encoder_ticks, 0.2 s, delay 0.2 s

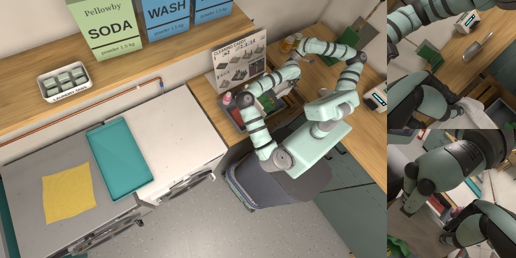R joints 91 91 -62 116 154 -78 -17, 408 -205 252, 1 2 -100, 10 100 2, 0, tips 13 30 105, 17 42 105, 3 39 106. L joints 114 19 -67 92 121 -67 22, 330 -207 252, 0 -2 -100, 9 100 -2, 0, tips 12 -28 105, 18 -40 105, 3 -41 106. Torso joints 226. Base. Camera 133 704 1234, 28 -27 -92, -60 -80 4
3080,3078,1338,3369,3803,1159,1850,0,13,30,105,17,42,105,3,39,106,3343,2267,1287,3093,3426,1286,2301,0,12,-28,105,18,-40,105,3,-41,106,226,0,0,2048

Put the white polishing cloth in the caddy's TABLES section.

2999,3152,1341,3366,3831,1162,1731,0,14,43,101,16,32,101,4,34,104,3343,2164,1267,2995,3384,1312,2284,0,14,-41,101,17,-34,102,4,-35,104,226,0,0,2048
